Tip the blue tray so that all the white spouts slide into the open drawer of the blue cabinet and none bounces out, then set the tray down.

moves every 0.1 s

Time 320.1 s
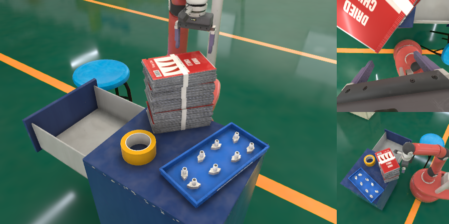C539 R522615478500600500406500534110e511598554

R500499501500500500460
R505501502499501501460
R512503503498503502460
R523506504495506503460
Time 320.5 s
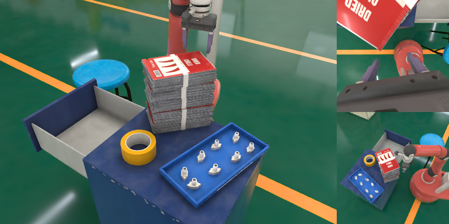C539 R525615479498600499407499536076e512598555

R532510503493508505460
R539515499492510506460
R542521492490512507500
R538525481489512508500
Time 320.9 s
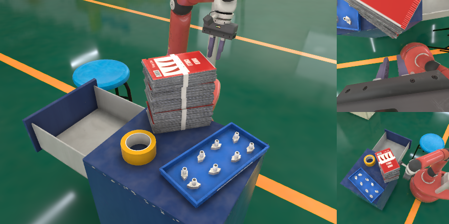C539 R541622478488599488414496550022e513598558

R531527471488511508500
R522527463487510508500
R515526458487508508500
R508526454488507509500
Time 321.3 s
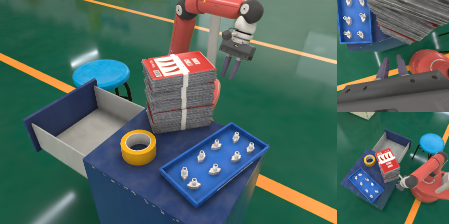C539 R552636460471591471424496564022e519599548

R502525452488507509500
R497523451488507509500
R493521451488506509500
R490519453489505509500
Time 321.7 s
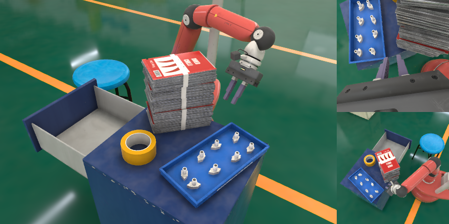C539 R551646438456580460431497572022e526604534

R488516457490505508500
R487513465491504507500
R489509475493503505500
R493503487
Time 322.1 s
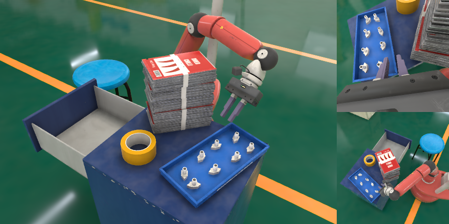C539 R547652424446571455435500576022e531609525

R497500496498500501500
R498499500
R499499501500500500500
hold
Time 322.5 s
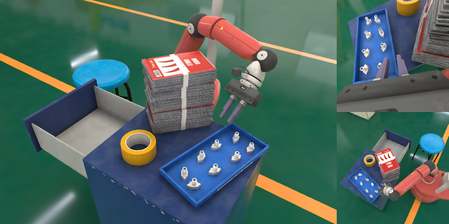C539 R546652424446571454435500576022e531610524

hold
R499504500
R497510498
R495516497
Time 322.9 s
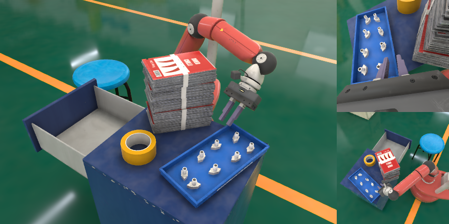C539 R546654423446571454435500576022e531610524

R494520496
R494520496
R495515497
R497508499
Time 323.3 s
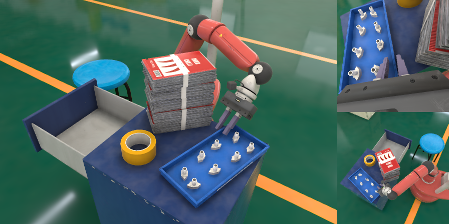C539 R544663421446571454435500576022e531610523

hold
hold
R500498501500500500478
hold
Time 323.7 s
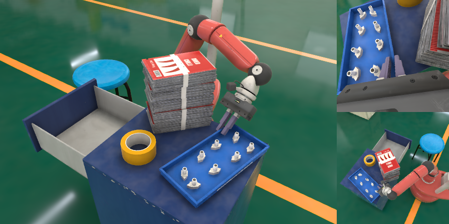C539 R544663421446571454435500576005e531611522

hold
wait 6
R500498502
hold
hold
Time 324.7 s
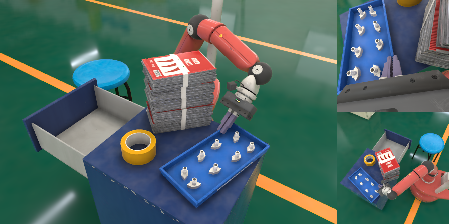C539 R544663421446571454435500576003e531610522

R499497501
R499493501
R499487501
R501478502
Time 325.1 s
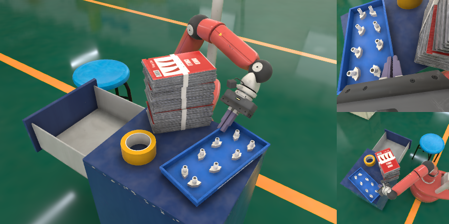C539 R544660421446571455435499576003e530610523

R505470503498499500500
R511464506498497501500
R514460509498496501500
R514462511499496500500
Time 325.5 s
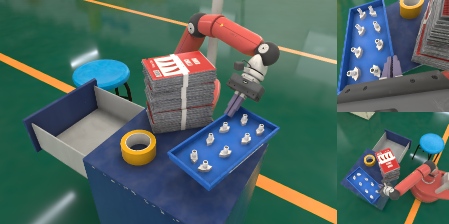C539 R549644424448571452432500573003e531609525

R511467510499497500500
R508474508
R505481506499499501500
R502490503499499500500
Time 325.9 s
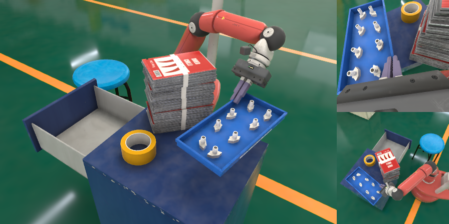C539 R552635427449571451430499571003e532609526

hold
R499498501
R499498501498500501500
hold
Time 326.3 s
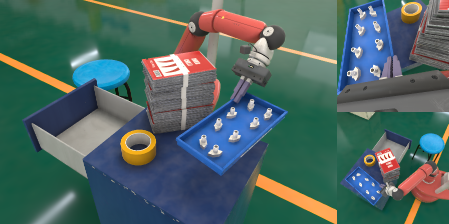C539 R552635427449571450430500571003e532609527

hold
R502490504499499500500
R505480507499498500500
R506468512499497500500
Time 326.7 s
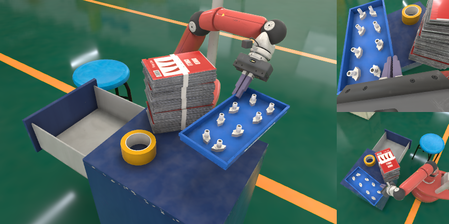C539 R553629429451571450428500570003e532608527

R505460516499497500500
R501453521498497500500
R495451523499497500500
R484453525499498500500
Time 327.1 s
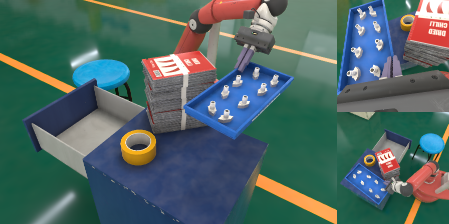C539 R553610438454571447425500566003e532607530

R474458525
R464464525498501501500
R457470524499503501500
R452476522499506500500
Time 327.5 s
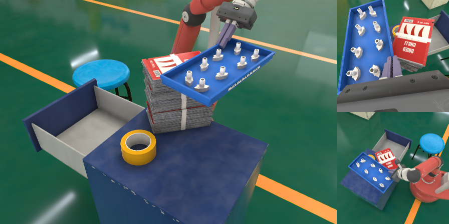C539 R539597447452571448426500567003e525603538

R449481519499508500500
R447485518499510501500
R446487517499511500500
R446490516499512500500
